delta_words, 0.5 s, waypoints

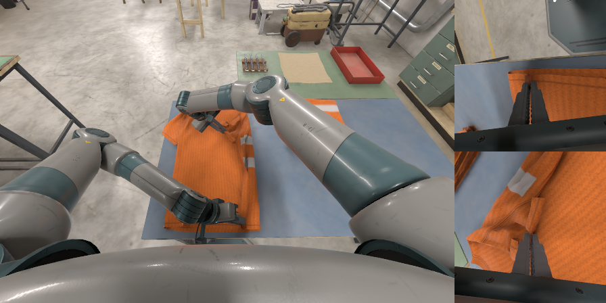R -23 667 552, 50 85 19, -66 51 -56, 4. L 50 672 125, 57 82 1, -82 57 -1, 4. Base. Head 0 57. Camera 1501, 0 84 54, 100 0 0

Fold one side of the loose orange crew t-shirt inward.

R right 0 tipaway 0 close 3 L right 1 away 1 close 2 B500500500
